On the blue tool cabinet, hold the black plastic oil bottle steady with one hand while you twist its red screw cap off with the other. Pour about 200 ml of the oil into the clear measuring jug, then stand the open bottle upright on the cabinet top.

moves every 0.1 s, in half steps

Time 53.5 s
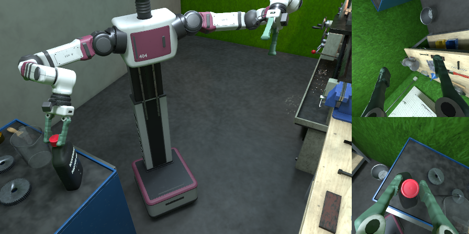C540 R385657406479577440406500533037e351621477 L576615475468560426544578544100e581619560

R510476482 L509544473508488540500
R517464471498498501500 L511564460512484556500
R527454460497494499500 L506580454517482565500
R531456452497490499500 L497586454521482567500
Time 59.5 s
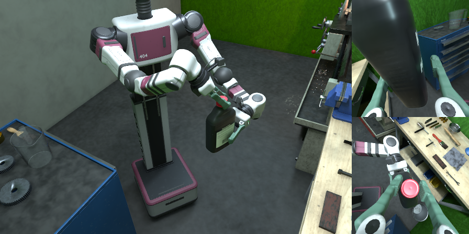C540 R531642433564576509514500401037e453631455 L528681432423518439438500578086e544670520

L493500497
hold
hold
L499498503500500500468
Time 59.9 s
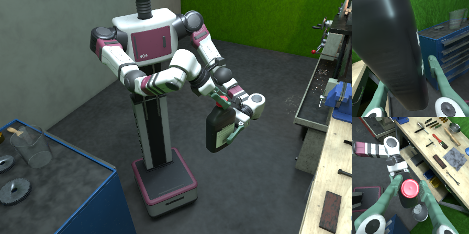C540 R532642433564576509514500401037e453631455 L528681432423518438437500578080e544670519

hold
hold
hold
hold
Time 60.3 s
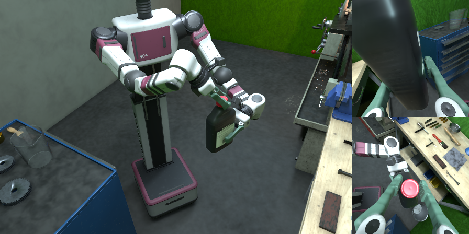C540 R531642433564576510514500401037e453631455 L528681432423518438437500578060e544670519

hold
hold
hold
R498494501497500499500
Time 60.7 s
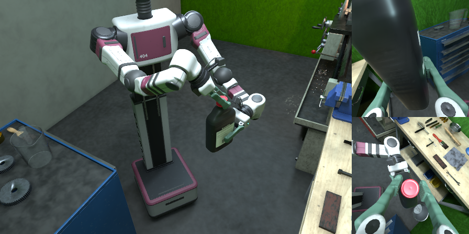C540 R531642433564577510514501401037e453631455 L528681432423518438437500578056e544670519

hold
L498498504500500500490
hold
hold
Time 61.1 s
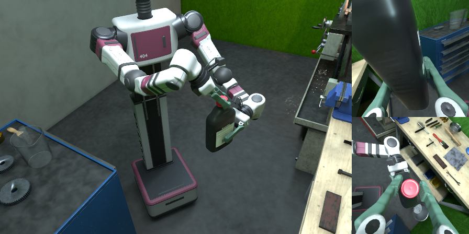C540 R532642433563577510514501401037e453630455 L528681432423518438437500578056e544670519

hold
hold
hold
R498498501497500499527
